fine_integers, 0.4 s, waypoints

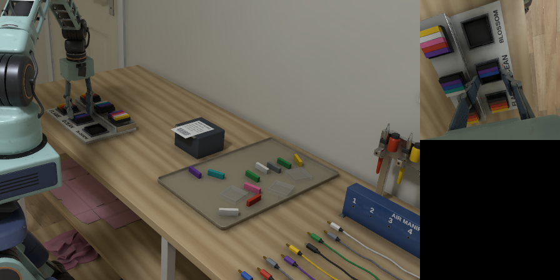R 387 499 809, 0 0 -100, -100 -8 0, 57. Base. Camera -224 -1047 1533, 54 71 -45, 81 -58 6
38713,49879,80889,-23015,21318,-14,5726,0,0,0

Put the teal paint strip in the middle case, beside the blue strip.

38707,49874,82178,-23031,21320,-31,6024,0,4,1
